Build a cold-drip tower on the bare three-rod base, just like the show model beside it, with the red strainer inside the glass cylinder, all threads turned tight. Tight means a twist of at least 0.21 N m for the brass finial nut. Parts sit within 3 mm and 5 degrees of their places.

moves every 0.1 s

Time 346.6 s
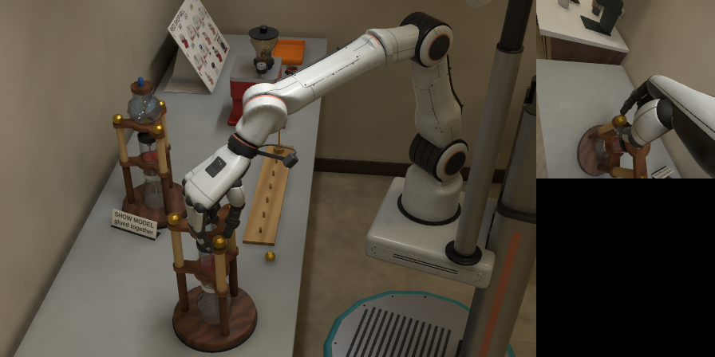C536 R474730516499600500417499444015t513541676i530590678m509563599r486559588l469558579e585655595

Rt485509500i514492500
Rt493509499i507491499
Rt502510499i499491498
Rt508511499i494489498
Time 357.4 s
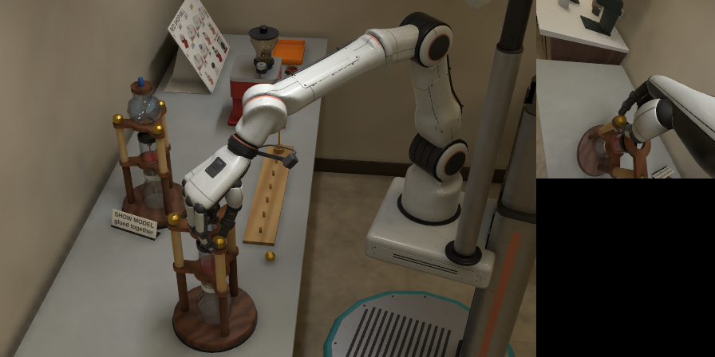C536 R474731516499600499417499444006t512547676i529586679m509563599r486559588l469558579e585655595

Rt512508497i494490496
Rt511510497i495490497
hold
Rt502497500i498502500
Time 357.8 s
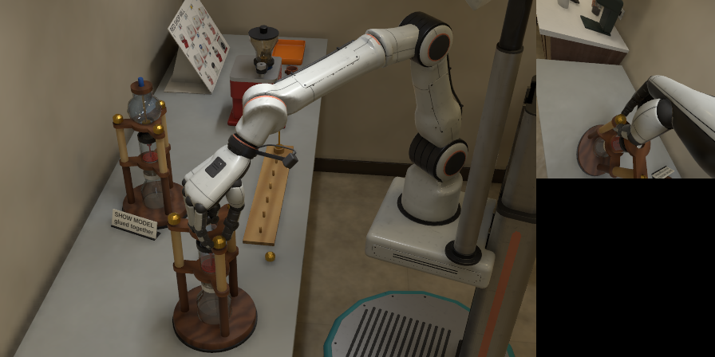C536 R474731516499600499417499444009t521545676i522587678m510563599r486559588l469558579e585654595

Rt501495500i500505500
Rt498495500i502504500
Rt492499500i508502500
R501500501t485504500i513497500
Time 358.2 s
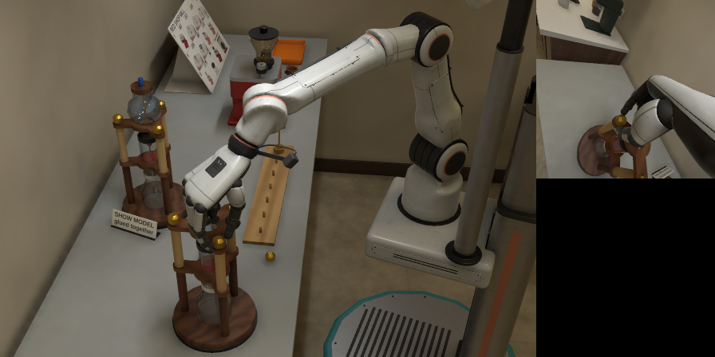C536 R474730516499600500417499444016t515540677i528591678m509563599r486559588l469558579e585655595

Rt483509500i515492500
Rt489509499i510491499
Rt498509499i502491499
Rt506510499i496490498
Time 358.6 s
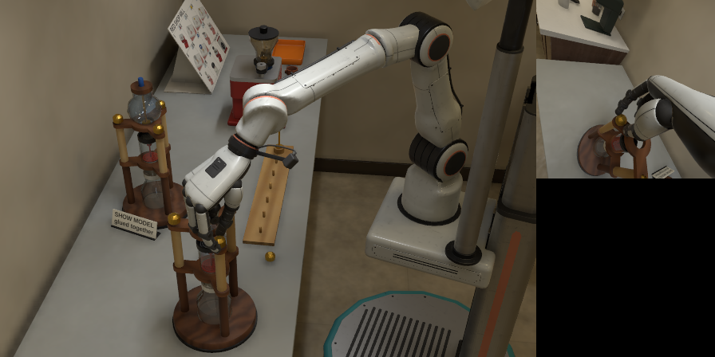C536 R474731516499600500417499444000t503551676i540581678m509563599r486559588l469558579e585655595

Rt510511499i494489497
Rt509505500i495492497
Rt509504500i495493498
Rt509504499i494493497
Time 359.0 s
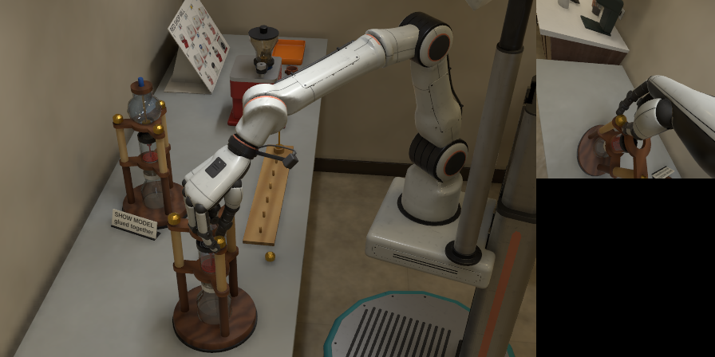C536 R474731516499600499417499444000t506552676i537582678m509563599r486559588l469558579e585655595

Rt510504499i493493497
Rt511505498i493492496
Rt512506497i493492496
Rt512507497i494491496
